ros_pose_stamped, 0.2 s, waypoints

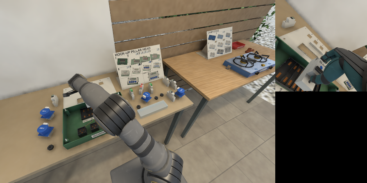R 591 198 158, -1 0 -100, 100 -9 -1, 39, tips 12 10 105, 17 62 106, 3 62 106. Base. Camera 14 125 679, 64 -30 -70, -43 -90 0
pose: {position: {x: 0.5906, y: 0.1978, z: 0.1576}, orientation: {x: -0.740, y: -0.673, z: 0.005, w: 0.002}}
gripper: {position: 0.0393}
thumb: {thumb_x: 0.0123, thumb_y: 0.0101, thumb_z: 0.1045}
index: {index_x: 0.0172, index_y: 0.0619, index_z: 0.1056}
middle: {middle_x: 0.0032, middle_y: 0.0622, middle_z: 0.1058}
base: {forward: 0.0000, left: 0.0000, turn_left: 0.000}

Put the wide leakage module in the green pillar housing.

pose: {position: {x: 0.5910, y: 0.2543, z: 0.1572}, orientation: {x: -0.713, y: -0.701, z: 0.004, w: 0.004}}
gripper: {position: 0.0247}
thumb: {thumb_x: 0.0132, thumb_y: 0.0340, thumb_z: 0.0997}
index: {index_x: 0.0169, index_y: 0.0472, index_z: 0.1023}
middle: {middle_x: 0.0035, middle_y: 0.0527, middle_z: 0.1032}
